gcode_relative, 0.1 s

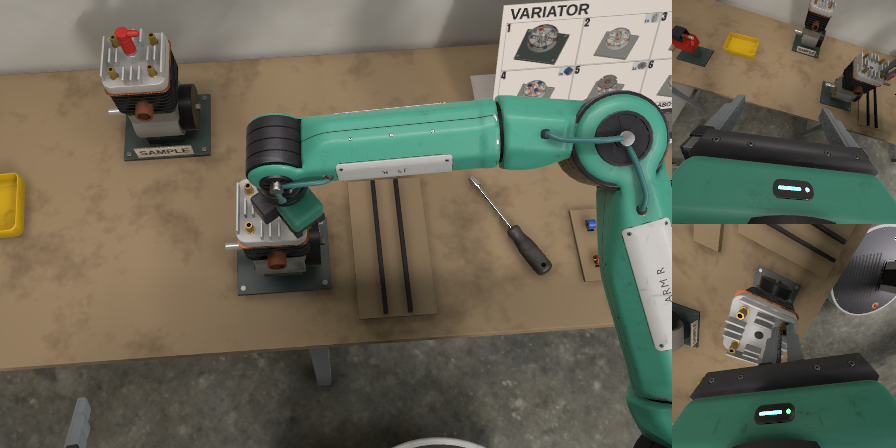R 632 -46 249, -1 -1 -100, -100 -7 1, 9. L 546 351 363, 72 -29 -64, -38 -93 -1, 110. Base. Camera 305 87 1113, 31 -20 -93, -55 -83 -1

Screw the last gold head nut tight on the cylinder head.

T1 G91 G1 X0.1 Y0.0 Z0.0 A0.2 B0.4 C2.0 S24.0
